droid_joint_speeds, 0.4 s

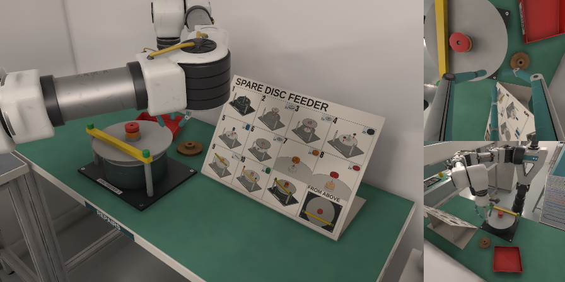R joints 95 37 -88 84 -87 95 -113, 569 -129 161, -1 0 -100, 94 -34 -1, 43, tips 0 -28 200, 24 14 200, -24 14 200. Torso joints 377. Base. Camera -64 -774 627, 67 54 -51, 62 -78 0

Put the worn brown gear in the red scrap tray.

[-0.18, -0.35, -0.05, -0.66, -0.12, -0.19, -0.32, 0.75, 0.000, 0.000, 0.000, 0.000, 0.000, 0.000, 0.000, 0.000, 0.000, 0.000, 0.000, 0.000, 0.000]
